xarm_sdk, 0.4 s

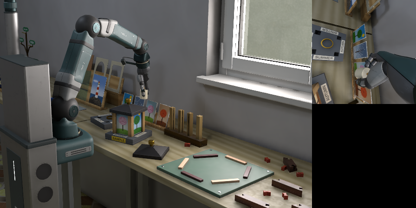R 548 130 156, -20 -39 -90, 66 63 -42, 28, tips 13 27 125, 23 69 98, 5 71 103. Base. Camera -761 -1630 710, 60 76 -26, 79 -62 1
arm.set_servo_cartesian([547.6, 129.8, 155.7, -155.0, 7.5, 137.1])
arm.set_gripper_position(250)
arm.move_thumb(13.5, 26.7, 124.5)
arm.move_index(23.0, 69.0, 97.9)
arm.move_middle(4.7, 70.9, 103.5)
base.move(0.0, 0.0, 0.0)

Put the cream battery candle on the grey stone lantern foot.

arm.set_servo_cartesian([484.7, 200.2, 129.8, -155.0, 6.8, 145.3])
arm.set_gripper_position(121)
arm.move_thumb(13.5, 32.7, 123.5)
arm.move_index(22.8, 67.7, 97.6)
arm.move_middle(4.8, 70.1, 103.7)
